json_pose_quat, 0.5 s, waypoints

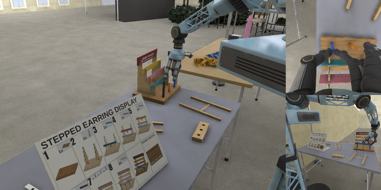R 907 -129 121, -6 6 -100, -59 80 8, 1, tips 0 -14 175, 30 100 175, 0 10 177, -30 106 172. Base. Camera -296 690 662, 81 -39 -44, -43 -90 1
{"arm": {"position": [0.907, -0.129, 0.121], "rotation": [0.018, 0.310, -0.950, -0.036], "gripper": 0.001, "thumb": [0.000, -0.014, 0.175], "index": [0.030, 0.100, 0.175], "middle": [0.000, 0.010, 0.177], "ring": [-0.030, 0.106, 0.172]}, "base": [0.000, 0.000, 0.000]}

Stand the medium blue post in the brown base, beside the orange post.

{"arm": {"position": [0.905, -0.128, 0.104], "gripper": 0.000, "thumb": [0.000, 0.006, 0.165], "middle": [0.000, -0.022, 0.159], "ring": [-0.030, 0.105, 0.172]}}
